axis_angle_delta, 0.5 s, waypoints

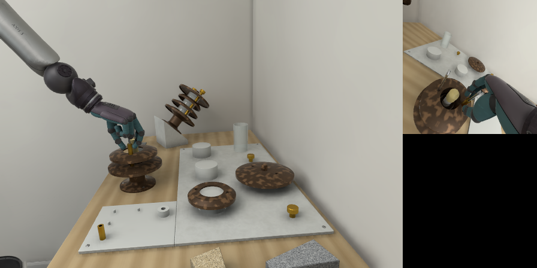R 436 329 966, 7 11 -99, 93 35 11, 19, tips 15 30 125, 24 64 126, 6 64 125, -10 41 60, -21 39 55. Base. Camera 853 -296 1197, -29 91 -28, 95 29 -5

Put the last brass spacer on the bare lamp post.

position: 0.2 -0.9 7.7; rotation: -0.01 0.02 -1.00 1.8; gripper: 3.3; thumb: 0.1 -0.7 0.0; index: -0.1 0.7 0.0; middle: 0.0 0.7 0.0; ring: 0.0 0.1 0.5; little: 0.0 0.0 0.3
